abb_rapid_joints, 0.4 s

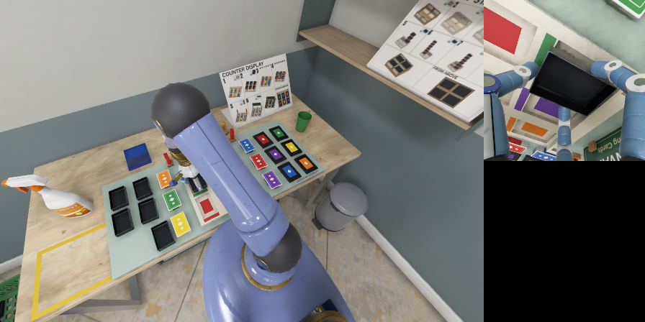R joints -22 39 -10 111 7 34 9, 468 89 56, -5 -6 -100, 100 -1 -5, 71, tips 0 -43 146, 38 22 146, -38 22 146. Torso joints 544. Base. Camera 5 116 780, 52 -28 -81, -47 -88 0
MoveAbsJ [-22.0,38.7,-10.1,111.0,6.6,34.5,8.8], vmax, fine, tool0;
g_MoveTo 71.4;
Set_thumb [0.0,-42.8,146.3];
Set_index [38.2,22.0,146.3];
Set_middle [-38.3,22.1,146.3];
Set_torso [544.3];
Set_base [0.0,0.0,0.0];

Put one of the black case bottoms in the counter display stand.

MoveAbsJ [-23.2,39.6,-10.7,109.1,6.0,36.3,10.0], vmax, fine, tool0;
g_MoveTo 56.8;
Set_thumb [0.0,-38.7,146.2];
Set_index [33.4,19.3,145.5];
Set_middle [-33.5,19.4,145.5];
